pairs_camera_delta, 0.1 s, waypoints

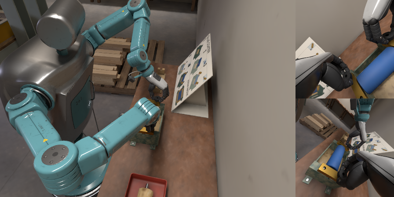R 13 115 831, -2 74 67, 36 -62 69, 21, tips 16 26 124, 24 62 125, 6 62 126. L 48 -1 954, -3 73 69, -97 -18 16, 20, tips 16 -27 124, 24 -61 125, 5 -62 125. Base. Camera 767, 2 -73 -68

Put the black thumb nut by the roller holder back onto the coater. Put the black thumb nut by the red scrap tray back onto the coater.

R: position x=+2 y=+2 z=+0 rotation rx=+0.3 ry=+15.4 rz=+14.3 grip=-15 thumb thumb_x=+0 thumb_y=+23 thumb_z=-8 index index_x=-2 index_y=-8 index_z=-2 middle middle_x=-1 middle_y=-14 middle_z=-6 | L: position x=+0 y=+2 z=+0 rotation rx=-0.8 ry=+15.1 rz=+14.6 grip=-14 thumb thumb_x=+0 thumb_y=-23 thumb_z=-8 index index_x=-2 index_y=+8 index_z=-3 middle middle_x=+0 middle_y=+14 middle_z=-6 | base forward=+0 left=+0 turn_left=+0.0
